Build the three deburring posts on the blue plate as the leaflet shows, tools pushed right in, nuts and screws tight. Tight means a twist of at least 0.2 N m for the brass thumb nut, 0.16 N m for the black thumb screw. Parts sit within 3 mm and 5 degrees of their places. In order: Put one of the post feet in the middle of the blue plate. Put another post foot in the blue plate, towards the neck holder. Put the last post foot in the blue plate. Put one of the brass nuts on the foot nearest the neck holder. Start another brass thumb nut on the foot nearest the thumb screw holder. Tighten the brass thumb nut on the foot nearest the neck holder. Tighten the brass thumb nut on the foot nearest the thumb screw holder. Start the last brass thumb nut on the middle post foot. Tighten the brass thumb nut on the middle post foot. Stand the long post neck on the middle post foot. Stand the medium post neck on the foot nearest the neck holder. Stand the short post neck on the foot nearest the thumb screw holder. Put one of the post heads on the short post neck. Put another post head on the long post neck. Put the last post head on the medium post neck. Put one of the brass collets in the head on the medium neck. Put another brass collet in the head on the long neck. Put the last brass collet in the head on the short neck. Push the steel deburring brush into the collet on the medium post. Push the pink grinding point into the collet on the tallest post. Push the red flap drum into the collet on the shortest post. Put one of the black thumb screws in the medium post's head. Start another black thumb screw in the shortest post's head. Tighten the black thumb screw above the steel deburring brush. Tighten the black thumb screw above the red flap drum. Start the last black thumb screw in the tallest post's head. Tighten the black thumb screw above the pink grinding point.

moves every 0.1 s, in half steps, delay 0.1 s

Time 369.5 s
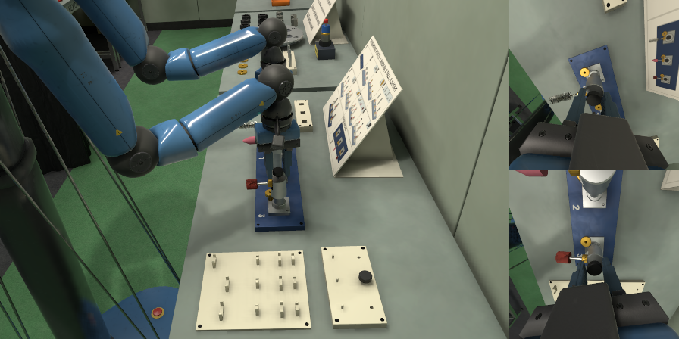C534 R503642458500600500592500539031e435597419 L504636523500600500595500469031e426591515

R498498500500410500500 L500500500500416500500
R498498498500458500500 L500500500500460500500
R500500498
hold
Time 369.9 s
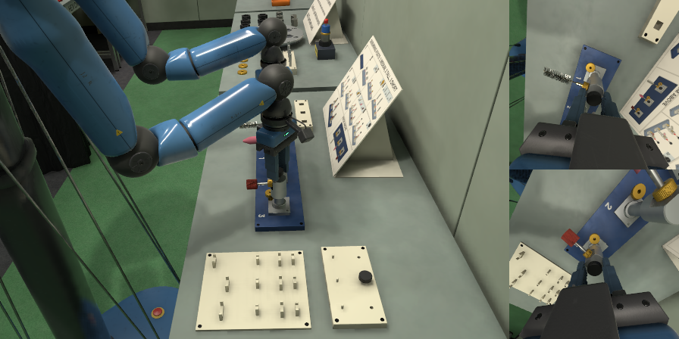C534 R503642458500600500560500580031e435597418 L504636523500600500598500518031e426591515

R500500500500500500500
hold
hold
hold
R500498500500500500469 L500498500500500500469
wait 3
